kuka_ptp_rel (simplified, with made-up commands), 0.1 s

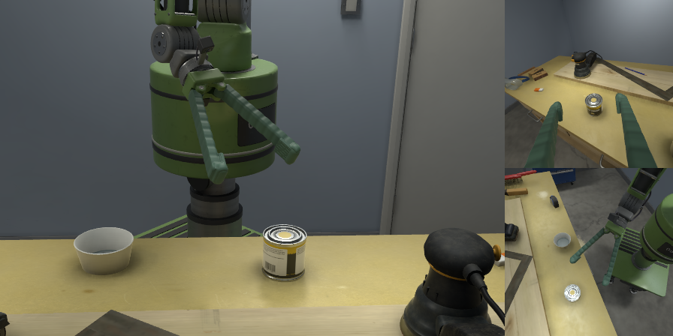R joints 60 36 136 126 52 9, 517 -373 165, 83 -16 -54, -20 -98 -2, 140. Torso joints 112. Camera 1154 -1121 525, -61 71 -35, 75 66 2

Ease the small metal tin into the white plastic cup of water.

PTP_REL {A1 -3.28, A2 0.57, A3 -1.21, A4 6.25, A5 -3.18, A6 -0.62}
